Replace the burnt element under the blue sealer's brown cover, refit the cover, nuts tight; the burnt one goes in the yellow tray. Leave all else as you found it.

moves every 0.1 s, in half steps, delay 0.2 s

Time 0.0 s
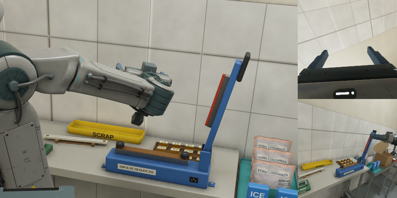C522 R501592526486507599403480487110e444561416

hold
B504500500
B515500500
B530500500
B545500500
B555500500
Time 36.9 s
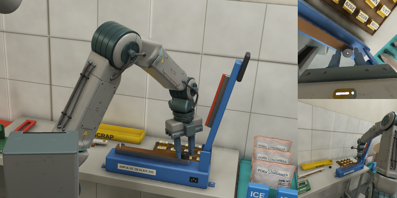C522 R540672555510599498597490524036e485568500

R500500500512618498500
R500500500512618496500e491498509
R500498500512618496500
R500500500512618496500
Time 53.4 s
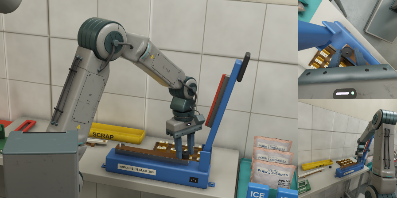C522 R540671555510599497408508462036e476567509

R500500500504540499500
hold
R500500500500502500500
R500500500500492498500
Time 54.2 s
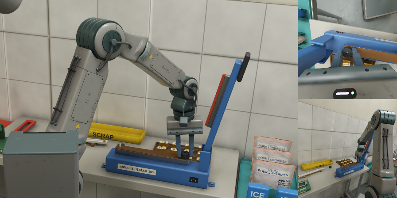C522 R540671555510599498402509485027e476567509

R500500500488382504500e516498483
R500500500486382504500
R500500500486382502500
R500500500486382504500
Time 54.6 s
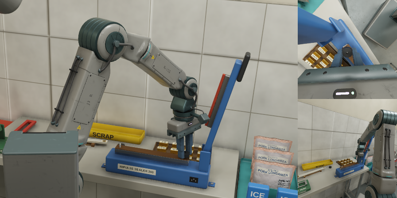C522 R540671555510599498443504418026e478567506

R500500500485380504500
R500500500482380503500
R500500500482380503500e517504489
R500500500482382501500
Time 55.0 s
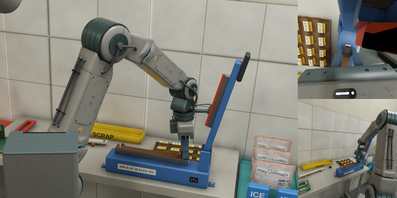C522 R540671555510600500522497402026e480567504

R500498500484382501500
R500498500484382501500
R500496500484380501500
R500494500486380500500
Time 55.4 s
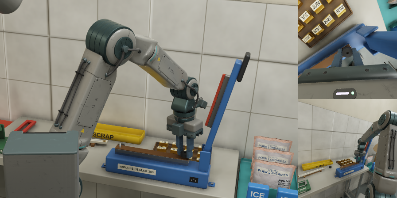C522 R540671555509600499586492449026e483567501

R500494500486380500500e512500484
R500492500488386500500
R500492500490404500500
R498498500492430501500
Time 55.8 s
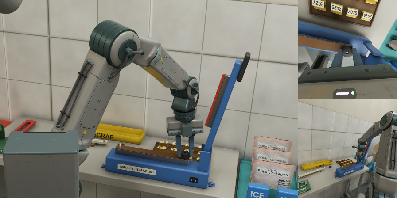C522 R540671555510600497595492530026e485567499

R500500500496460503500
hold
R500500500500498500500
hold
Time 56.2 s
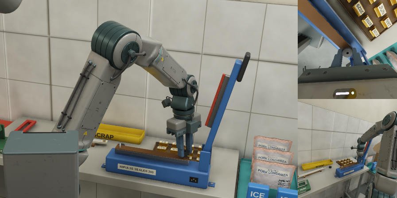C522 R540670555510599498574494567026e486568497

hold
R500492500
R500484500
R498474500
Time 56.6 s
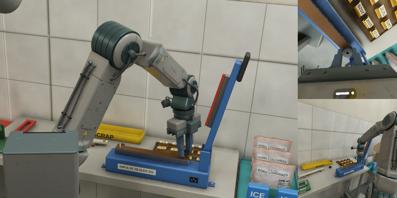C522 R540670555510599497574494567026e486567497

R495472505
R483472523
R470476541500504500500
R451484564500516502500
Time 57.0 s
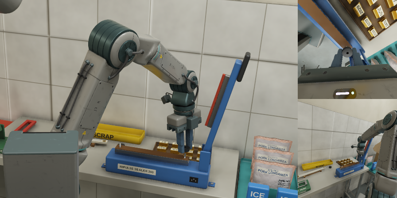C522 R540665556510599497574494567026e483566497

R438490581500536502500
R428498594503564504500
R423500603503588504500
R420500606505600505500e504524566
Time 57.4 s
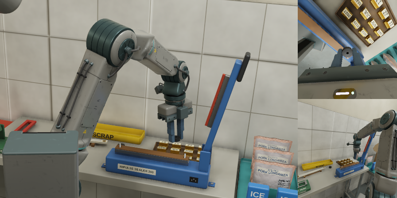C522 R530662569509600496584495554026e483568504

R420502606507602503500e500524565
R426510595507596503500
R436524583506588501500
R453548562506580501500
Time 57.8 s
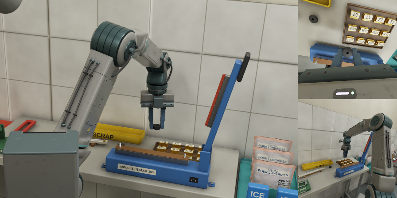C522 R514662590503600495599497489026e483573518

R468570543506576501500
R483586523506576501500
R493590509504572499500
R500578502504558497500
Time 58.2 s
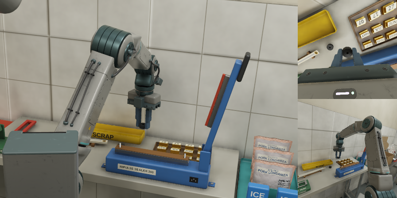C522 R505673602500600498579499438026e481578528

R500564500504538497500
R500548500502520500500
R500538498
R502524500
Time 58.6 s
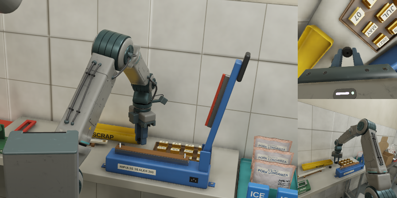C522 R504688603500600500552500414026e482581533

R500514500
R500506500
hold
hold
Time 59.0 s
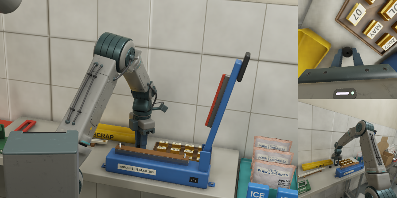C522 R505693603500600500550500414026e482582535

hold
R500500500500500500514
hold
hold
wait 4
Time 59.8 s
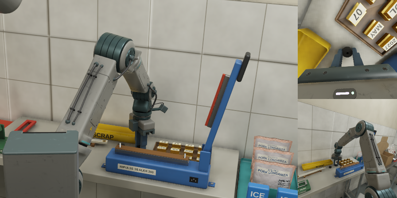C522 R505693603500600500551500414040e482583535

hold
R500494498
R500486498
R500468500
R498448500500504502500
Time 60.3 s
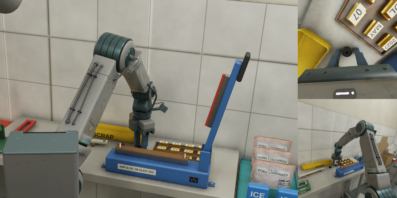C522 R505692602500600500551500414040e482582534

R498422500502514510500e501478465
R496400501503528520500
R496396490504536526500
R496404474502538528500
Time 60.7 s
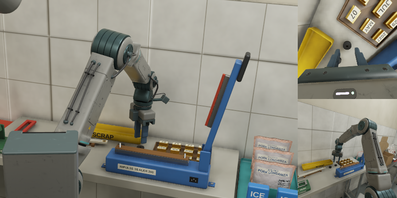C522 R504678602494600501542504409040e482578528

R500426447501536530500
R506450420499538531500
R508476396495540533500
R509490379493542535500
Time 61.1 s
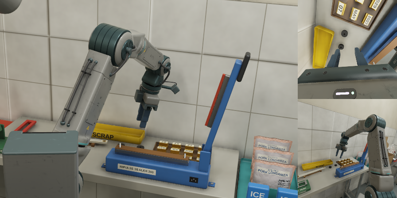C522 R504662593475597506516511402040e481572517

R510504381491540536500
R510518395491536534500
R504536424490530528500
R503550453491522522500
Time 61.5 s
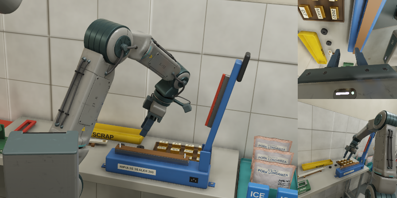C522 R506662570455589512486506401040e481568505

R501552478494512513500e537516504
R501544492
R502534498
R500522500
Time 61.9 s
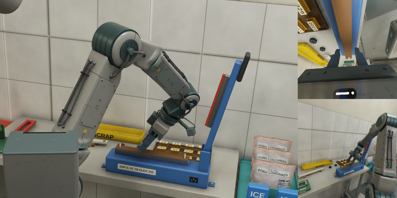C522 R506672564447584514475500403040e487570505

R500512500
R500504500
hold
hold
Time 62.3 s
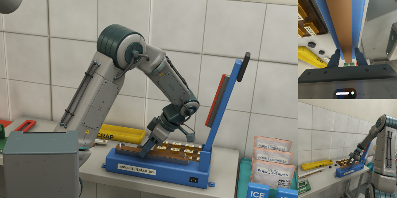C522 R506675564447584514475500403040e488571506

R502500500
R502500500500500500460
R502500500
hold
hold
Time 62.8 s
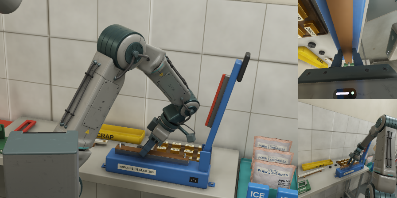C522 R507675564447584514475500403026e488571506

hold
R500490500
R500480500
R500468500
R500464500
R496460503
